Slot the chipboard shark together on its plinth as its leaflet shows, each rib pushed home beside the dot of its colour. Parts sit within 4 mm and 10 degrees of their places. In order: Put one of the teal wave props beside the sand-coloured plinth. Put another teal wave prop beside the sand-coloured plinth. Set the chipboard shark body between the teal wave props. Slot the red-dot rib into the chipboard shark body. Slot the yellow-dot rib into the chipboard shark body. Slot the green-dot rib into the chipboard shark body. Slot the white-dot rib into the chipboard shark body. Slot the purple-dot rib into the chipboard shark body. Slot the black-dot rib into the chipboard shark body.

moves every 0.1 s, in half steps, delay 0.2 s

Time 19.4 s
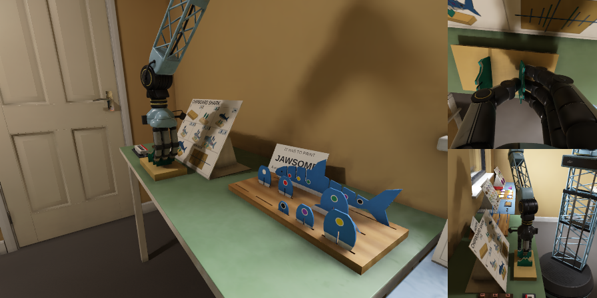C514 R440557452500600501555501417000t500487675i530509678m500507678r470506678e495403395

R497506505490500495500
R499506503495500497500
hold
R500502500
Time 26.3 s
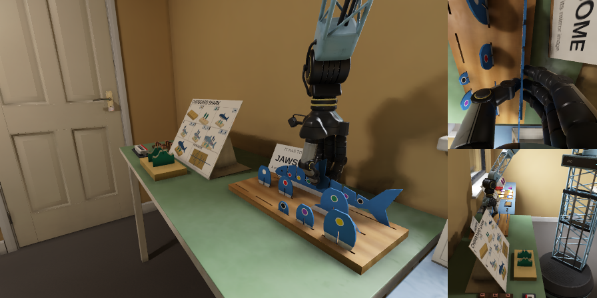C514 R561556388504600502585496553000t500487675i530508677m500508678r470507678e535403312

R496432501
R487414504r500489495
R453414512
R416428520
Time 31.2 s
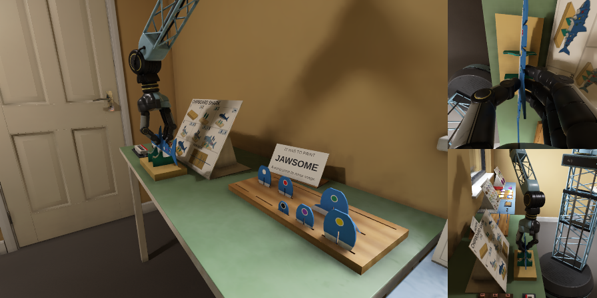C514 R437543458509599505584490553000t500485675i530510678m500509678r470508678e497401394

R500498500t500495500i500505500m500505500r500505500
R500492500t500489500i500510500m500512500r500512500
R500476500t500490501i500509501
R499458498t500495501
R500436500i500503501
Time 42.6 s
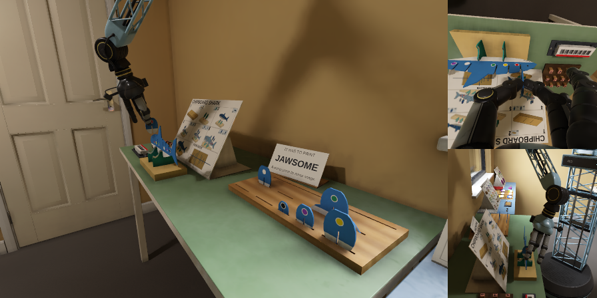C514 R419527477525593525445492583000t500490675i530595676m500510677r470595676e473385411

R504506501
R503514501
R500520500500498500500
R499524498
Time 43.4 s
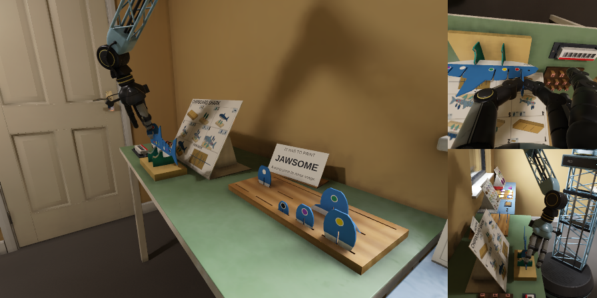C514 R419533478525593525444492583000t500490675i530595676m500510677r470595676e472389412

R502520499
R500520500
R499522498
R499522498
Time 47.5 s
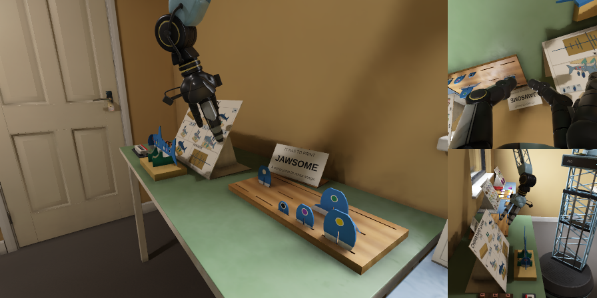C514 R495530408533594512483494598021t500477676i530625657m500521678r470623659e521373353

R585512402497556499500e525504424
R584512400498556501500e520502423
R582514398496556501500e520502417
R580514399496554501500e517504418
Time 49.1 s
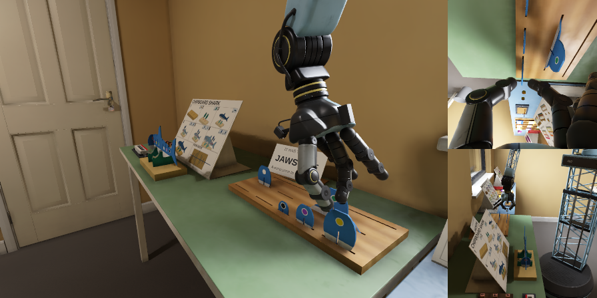C514 R548548342518594471585500553021t500477676i530625657m500521678r470623659e534384302

R500514500500502500500t500504500m500496500r500502498
R502528499t500506500m500495500
R500534500m500495500e504536505
R500528500498500501500t500506500m500495500e503530503
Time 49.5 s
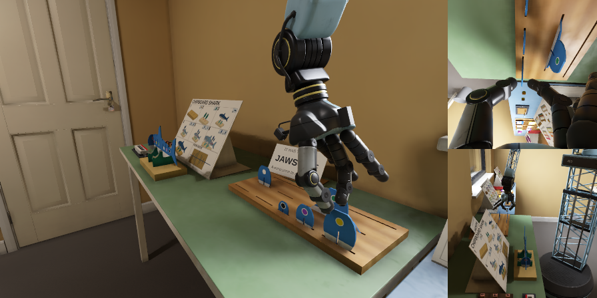C514 R548549342518594471585500552018t500478676i530625657m500519678r470622659e534384302

R500516500t500506500m500495500
Rt500506500m500495500
Rt500506500m500494500
Rt500505500m500494500
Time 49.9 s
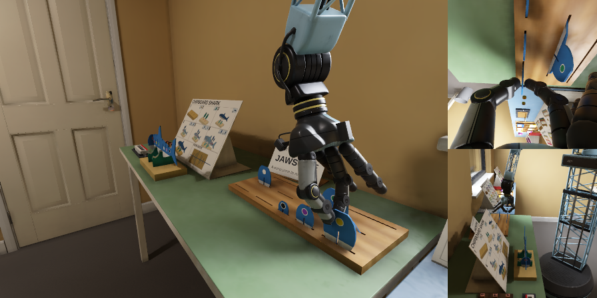C514 R548554342517594470585501552005t500485676i530625657m500513678r470622660e535390303

Rt500504498i500499501m500493497
Rt500512494i500495504m500482490r500499500
Rt500519490i500493506m500471483r500496504
R499498498502500499500t500520489i500493506m500469482r500493506
R499494498504498494500t500521489i500492506m500469482r500493505
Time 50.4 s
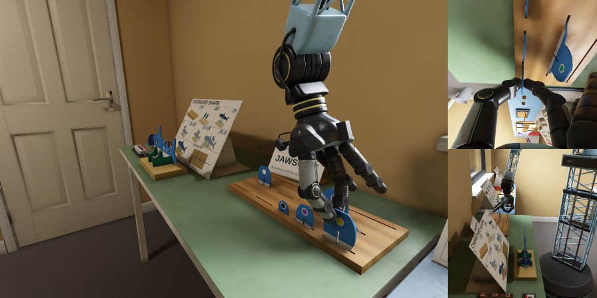C514 R548554342518594470585500552000t500489676i530623658m500510678r470621660e535390303

R497488499507496489500i500492506r500493505
R496474499506496492500t500520490i500492506r500493505
R496458501i500492505r500493504
R492438513499494498500i500492505
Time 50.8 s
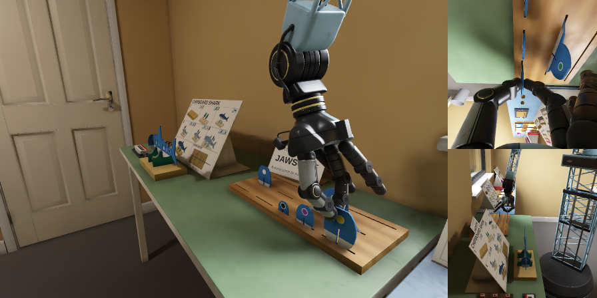C514 R548553342522594473585496553000t500490675i530614666m500509678r470612667e535389301

R478428529500490500500e489440512
R457430555500484500500i500494503r500495503e489446525
R441442575498478501500r500493503e491460547
R428460594498474501500e492474570
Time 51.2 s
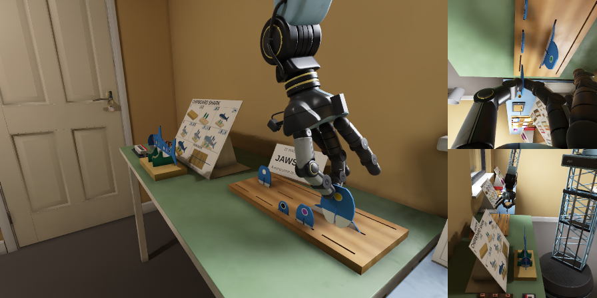C514 R546541345525594476582493557000t500490675i530605672m500509678r470605672e533377302

R424474600498472501500i500496502r500496502e492488583
R422478600500472500500i500496502r500496502e490494584
R423478598500470500500e488496582
R421478598500468500500e484496584
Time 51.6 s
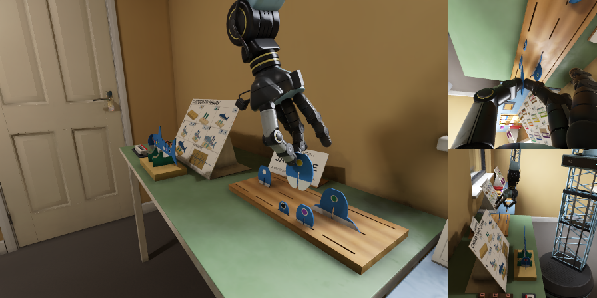C514 R531532363529594480570493571000t500490675i530600674m500509678r470598675e531371315

R423478598500468500500i500498501e481496582
R421480597500468500500e480496583
R420480595500468500500e476496584
R418478595500468500500e471496584
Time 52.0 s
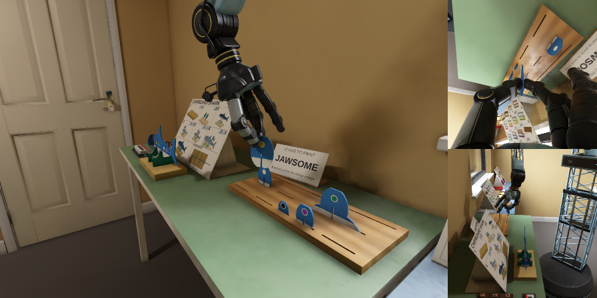C514 R515527384533594487552493585000t500490675i530596676m500509678r470595676e528370332

R416478594502466499500e467496583
R414478590502466499500e462494582
R414478590500466500500e461496579
R414480588501466502500e461498572
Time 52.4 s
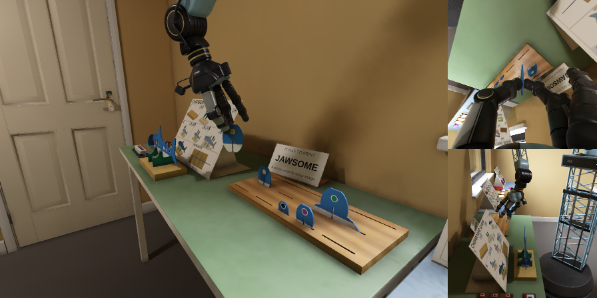C514 R498523404535593496530493595000t500490675i530595676m500509678r470595676e522369351

R412480589501466502500e457496574
R411478585502466499500e453496573
R409478586502466499500e452498569
R407478582502468499500e452498565
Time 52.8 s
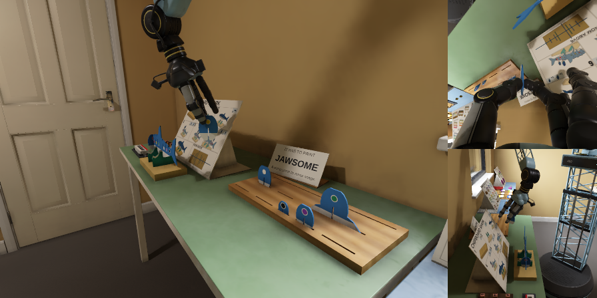C514 R479518423535594505505493600000t500490675i530595676m500509678r470595676e513368367

R407478580501468502500e448498564
R405480581501468502500e445498563
R405478581502468499500e443502562
R402478580502470499500e443502557
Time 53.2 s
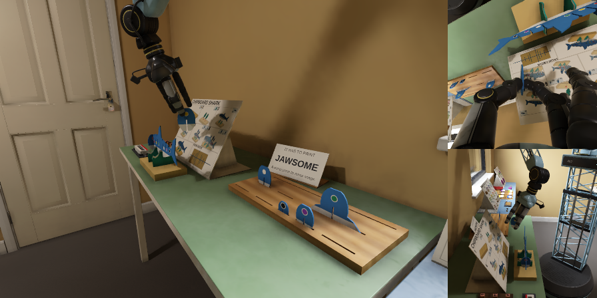C514 R459514441533593514481493598000t500490675i530595676m500509678r470595676e502368382

R406480578503472501500e444502553
R408488578501474502500e444510553
R415502573501474502500e444522553
R438532553502478499500e458538544
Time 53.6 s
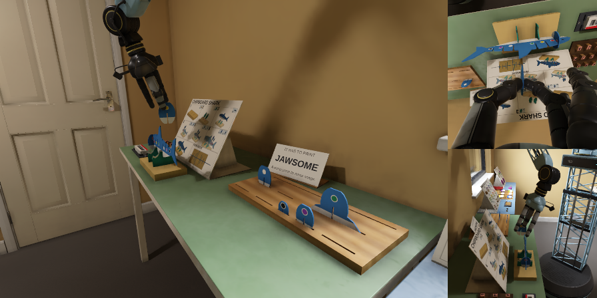C514 R439509458529593521460492591000t500490675i530595676m500509678r470595676e490368394

R463556529502484499500e475550532
R485558511e488550521
R496544506503496501500
R498522501
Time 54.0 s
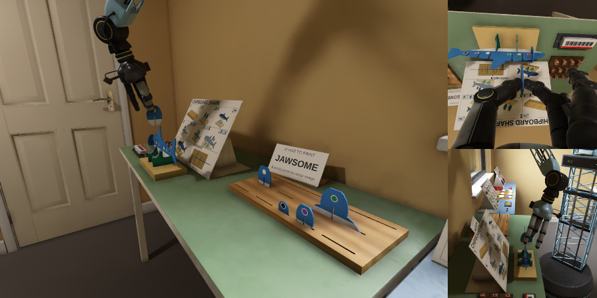C514 R424515470526593525446493584000t500490675i530595676m500510678r470595676e480375404

R501508497
hold
hold
R500502500500502500500
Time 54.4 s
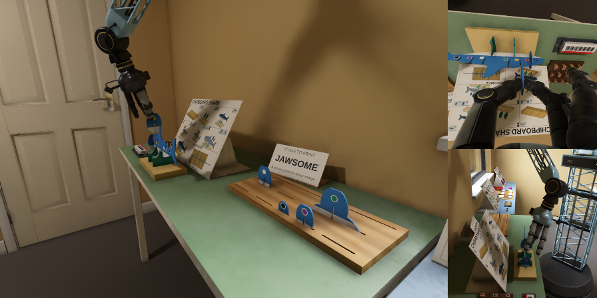C514 R424521471525593526445492583000t500490675i530595676m500510678r470595676e480380405

R498508501
R497514499497502499500
R500520500
R500528500
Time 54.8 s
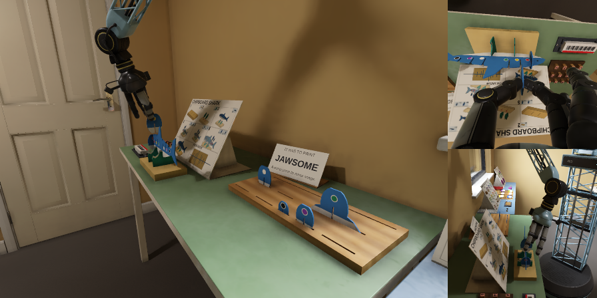C514 R424522471525593526446492583000t500490675i530595676m500510678r470595676e479381406

R499534498
R499534498e503534503
R500530500e501532504
R502526499e501520502
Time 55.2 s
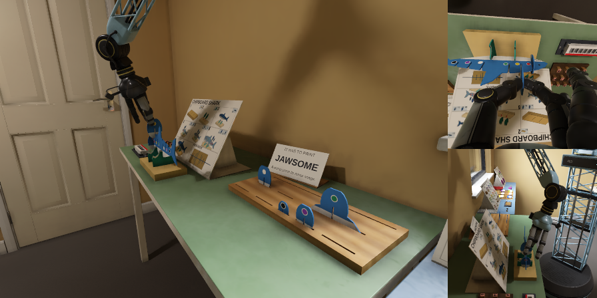C514 R424527470526593525446493584000t500490675i530595676m500510678r470595676e478384407

R500522500
R500524500
R500526500
R500530500
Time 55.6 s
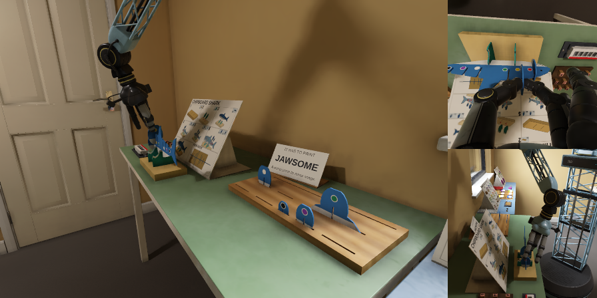C514 R424533470526593525446493584000t500490675i530595676m500510678r470595676e478390408

R499528498
R499522498
R500514500
R500508500e504512499
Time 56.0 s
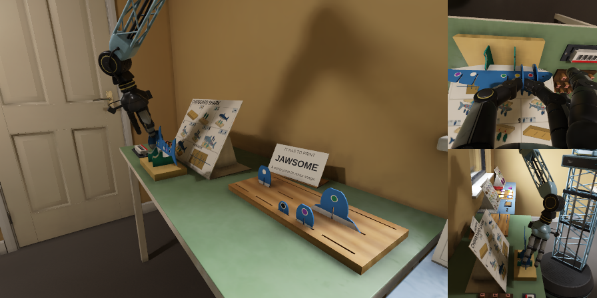C514 R424539471526593525446493584000t500490675i530595676m500510678r470595676e476394409

hold
hold
hold
hold
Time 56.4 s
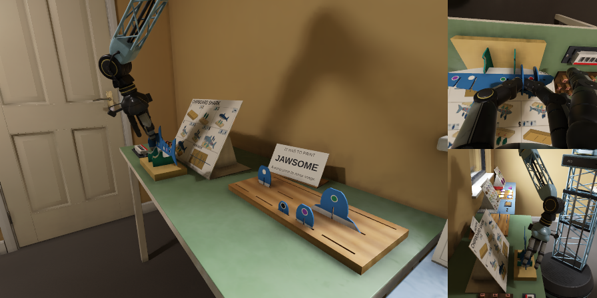C514 R424541470526593525446493584000t500490675i530595676m500510678r470595676e476396409

Rt500517492m500472485
R500500500t500507497m500488495
Rt500499500m500500501
Rm500501500
hold
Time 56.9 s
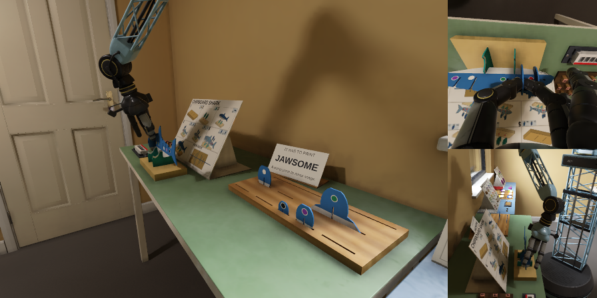C514 R424541470526593525446493584000t500489675i530595676m500510678r470595676e477396409

Rt500500499m500500499
R500498500t500498499m500501499
R500492500t500493500i500507497m500505500r500507497
R500476500t500488500i500517491m500510499r500517491
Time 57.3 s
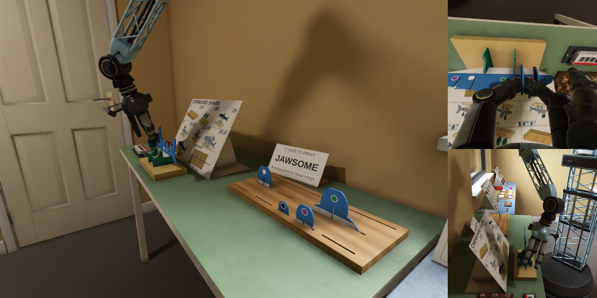C514 R424541470526593525446493584001t500488675i530595676m500512678r470595676e476396409

R500460500t500490500i500517490m500508500r500520488
R502438499500504500500t500494500i500512492r500519486e513452487
R508420493500506500500i500506496r500513490e517442482
R531420468500514500500i500514489r500509493e531434468
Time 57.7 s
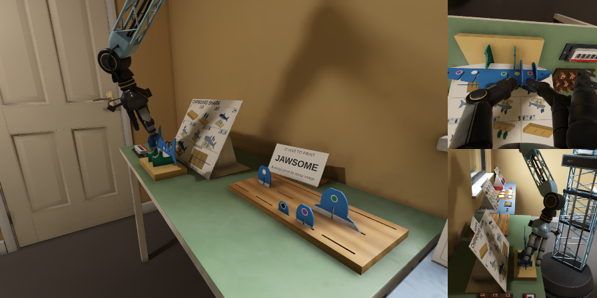C514 R424535470526593525446493584019t500478675i530611668m500520677r470612667e477392409

R556434441498522501500i500512490r500505496e543440458
R576466419497528499500i500507494r500503498e557460449
R586494412497532499500i500503497e562478445
R591512406497534499500e560494446
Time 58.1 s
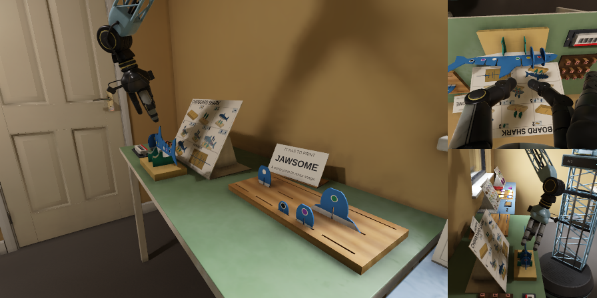C514 R432520462529593522456492590021t500477675i530623659m500521678r470623658e484379402

R591514406497534499500e557496445
R591516406496534499500e560498440
R591518408496534501500e558500436
R592516410498536501500e557498432
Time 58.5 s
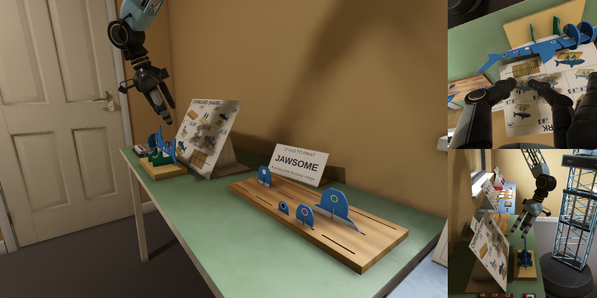C514 R451522442533593514479493598021t500476675i530624657m500521678r470625657e496376390

R594516409497536499500e555498431
R595516413496536499500e553500427
R596516415496536501500e548500424
R598516416498538501500e548498418
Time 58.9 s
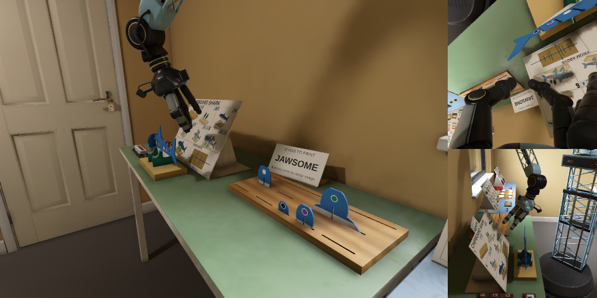C514 R471525423535594503505494600021t500476675i530624657m500521678r470625657e509376376

R599514418498538501500e544498418
R601514419498538501500e539498417
R603514423498536501500e537498416
R603514425498536501500e533500417
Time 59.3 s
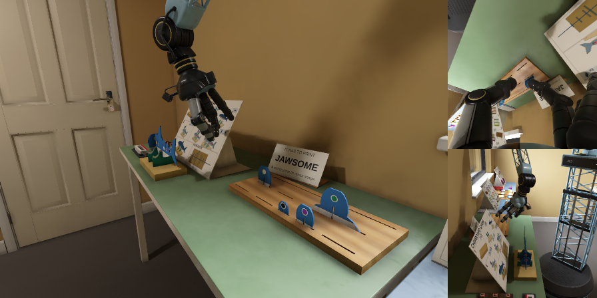C514 R492529405534594492532496595021t500476675i530624657m500521678r470625657e520376358

R608516425498536501500e528500421
R607516428498534501500e524502422
R609514429498534501500e520504428
R609514429498534501500e518506428
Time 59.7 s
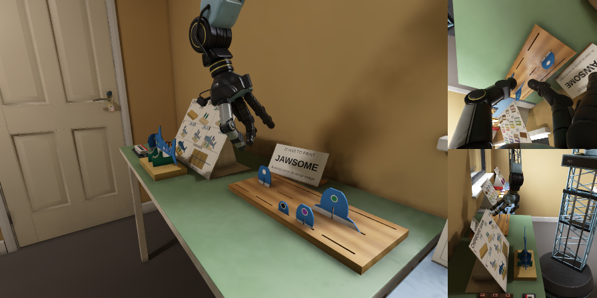C514 R515532389529594483556497583021t500476675i530624657m500521678r470625657e527375341

R609514429498532501500e516508429
R607516430500530500500e515514432
R602518434500528500500e512516441
R585528446500522500500e511530456
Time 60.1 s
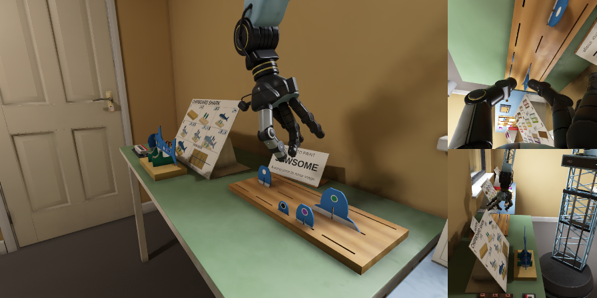C514 R538535374523594475575499567021t500476675i530624657m500521678r470625657e531377325

R563540462500518500500e509542471
R535544478499512498500e507540489
R515538489
R503522497
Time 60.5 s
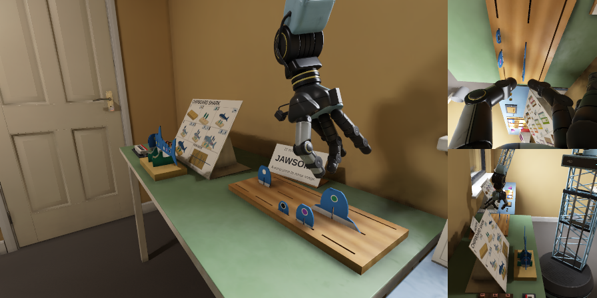C514 R554542364518594472584500553021t500476675i530624657m500521678r470625657e534383315

R502508499
R500500500500500500500
R498500501
hold
